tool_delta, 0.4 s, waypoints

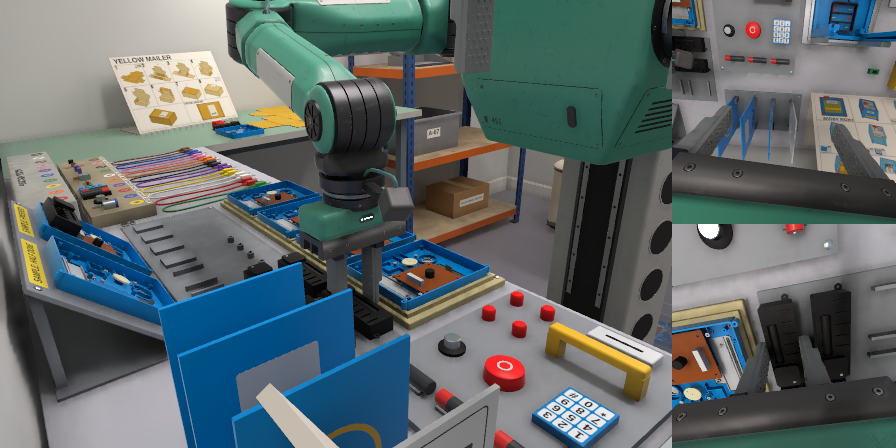R 10 288 490, 0 100 0, -82 0 -57, 33. L 107 14 245, 0 100 0, 47 0 -88, 110. Camera 307, -2 37 93, 100 5 0

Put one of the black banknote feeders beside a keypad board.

R500500492500500500489 L500500500500500500500
